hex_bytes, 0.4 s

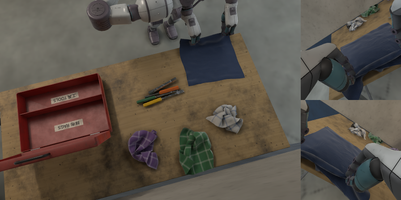R 208 1164 725, 7 99 -8, 25 -9 -96, 0, tips 23 50 152, 31 69 155, 6 62 151. L 393 1163 777, -3 99 -11, -24 10 96, 0, tips 22 -54 150, 30 -71 154, 5 -64 152. Base. Camera 2020, -3 96 29, 100 4 0

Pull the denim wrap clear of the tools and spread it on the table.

7F57DB86C8097F57FEFFF80080080080080080080080080080282B8747E48097FEFFF800800800800800800800800800800800800
